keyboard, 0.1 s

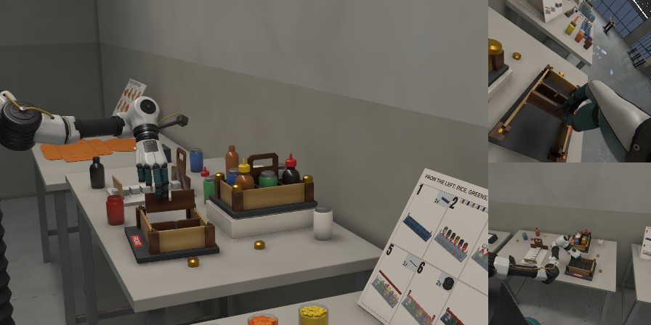R -225 455 1642, 3 100 -1, 27 -2 -96, 1, tips 15 38 124, 24 54 126, 6 54 125, -9 40 59, -20 38 56. Base. Camera 1431, -1 23 97, 100 2 0

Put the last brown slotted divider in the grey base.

> f3 x1
